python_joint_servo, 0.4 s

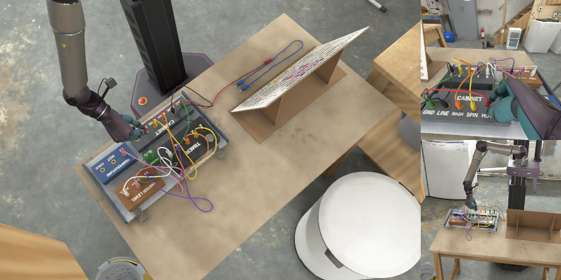R joints 64 76 -6 83 -104 -55 75, 370 -335 56, 11 54 -83, 97 -24 -3, 0, tips 14 38 124, 15 58 127, 7 45 63, -10 43 56, -22 42 51. Torso joints 862. Base. Camera 929 -433 1149, -33 21 -92, 63 77 -5
arm.servo_j([1.114, 1.328, -0.100, 1.451, -1.815, -0.960, 1.310])
arm.gripper.move(0.000)
arm.move_thumb(0.014, 0.038, 0.124)
arm.move_index(0.015, 0.058, 0.127)
arm.move_middle(0.007, 0.045, 0.063)
arm.move_ring(-0.010, 0.043, 0.056)
arm.move_little(-0.022, 0.042, 0.051)
torso.move(0.862)
base.move(0.000, 0.000, 0.000)

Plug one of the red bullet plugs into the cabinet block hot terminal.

arm.servo_j([1.110, 1.332, -0.099, 1.448, -1.813, -0.956, 1.311])
arm.move_thumb(0.017, 0.056, 0.118)
arm.move_index(0.019, 0.038, 0.119)
arm.move_ring(-0.010, 0.043, 0.057)
arm.move_little(-0.021, 0.042, 0.051)
